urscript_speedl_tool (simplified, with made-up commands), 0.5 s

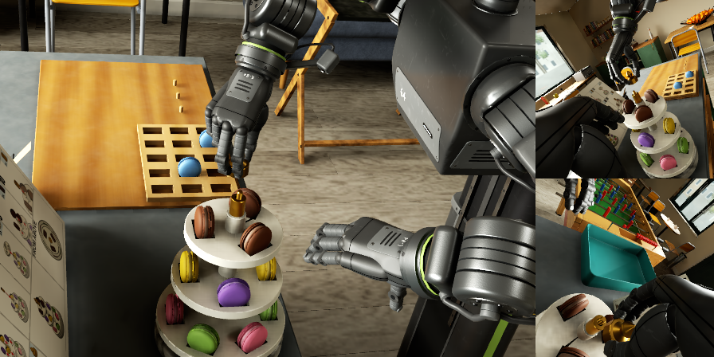R 36 508 759, 1 100 0, -43 1 -90, 22, tips 14 21 104, 20 54 105, 6 56 105, -8 36 48, -18 34 44. L 174 506 573, -4 93 36, 78 25 -57, 81, tips 13 10 103, 18 -89 104, 3 -90 105, -11 -90 102, -24 -88 86. Base. Camera 804, 8 57 82, 99 -14 0

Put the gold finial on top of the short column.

right: speedl(in_tool([0.010, 0.009, 0.019, -0.01, -0.01, 0.03]), a=5)
right: rq_move(232)
right: set_thumb([0.000, 0.000, 0.000])
right: set_index([0.000, 0.000, 0.000])
right: set_middle([0.000, 0.000, 0.000])
right: set_ring([0.000, 0.000, 0.000])
right: set_little([0.000, 0.000, 0.000])
left: speedl(in_tool([0.000, -0.001, 0.000, 0.00, 0.00, 0.00]), a=5)
left: rq_move(0)
left: set_thumb([0.000, 0.000, 0.000])
left: set_index([0.000, 0.000, 0.000])
left: set_middle([0.000, 0.000, 0.000])
left: set_ring([0.000, 0.000, 0.000])
left: set_little([0.000, 0.000, 0.000])
set_base([0.000, 0.000, 0.000])
